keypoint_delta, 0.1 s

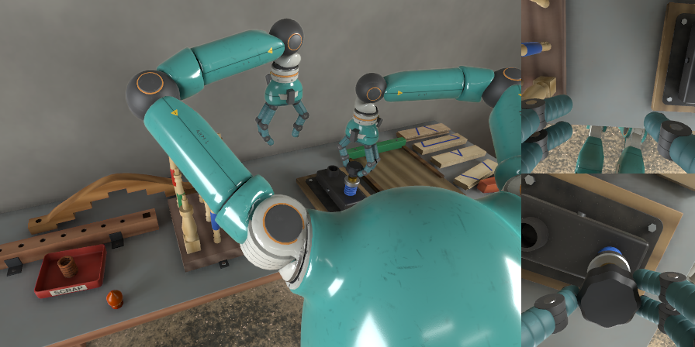R 268 583 796, 0 100 0, 70 0 -72, 37, tips 0 -28 145, 12 26 146, -12 27 146. L 54 449 746, 1 100 1, 93 -1 37, 54, tips 0 36 145, 12 -35 146, -12 -35 147. Base. Camera 742, 0 61 79, 100 0 0

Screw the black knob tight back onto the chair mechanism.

R500501501530500499475500499t500525491i500480494m500478493 L500500500505500502496500499t500501500i500500500m500500500
